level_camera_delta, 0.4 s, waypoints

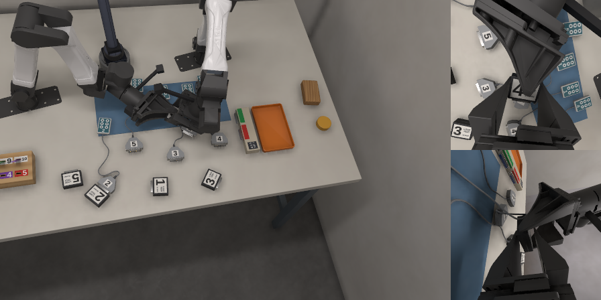R 3 1101 660, 83 20 -51, 19 -98 -7, 30. L 1 1096 654, -36 93 11, 26 -1 96, 54. Camera 1984, 13 89 44, 99 -15 0

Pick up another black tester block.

R507498497500500501500 L500500500500500500490
